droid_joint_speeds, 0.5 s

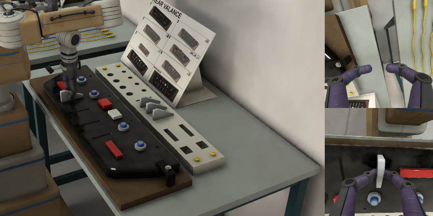R joints 96 12 -111 128 -68 -9 113, 245 -124 64, -1 4 -100, 0 100 4, 5, tips 0 -9 145, 0 12 146. L joints 115 44 -119 121 -72 9 64, 338 300 140, 0 0 -100, 17 98 0, 26, tips 0 22 130, 0 -21 130. Torso joints 534. Base. Camera -308 -1707 1031, 44 73 -52, 87 -50 4

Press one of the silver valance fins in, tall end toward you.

[-0.01, 0.00, 0.00, -0.02, 0.00, 0.00, -0.02, 1.00, 0.000, -0.025, 0.019, 0.000, 0.036, 0.035, 0.00, 0.00, 0.00, -0.01, 0.00, 0.01, -0.01, 0.79, 0.000, 0.000, 0.000, 0.000, 0.000, 0.000, -0.001, 0.000, 0.000, 0.000]
